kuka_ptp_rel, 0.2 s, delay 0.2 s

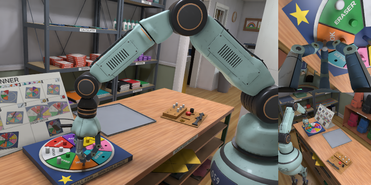R joints 12 42 89 2 43 101, 544 -113 67, 2 0 -100, -42 -91 -1, 8, tips 0 -12 146, 11 6 146, -10 5 146. Torso joints 306. Base. Camera 570 582 502, -26 -93 -27, -97 24 10

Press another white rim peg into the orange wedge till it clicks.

PTP_REL {A1 -0.01, A2 1.06, A3 -0.36, A4 0.03, A5 -0.64, A6 -0.03}
GRIP(0.0)
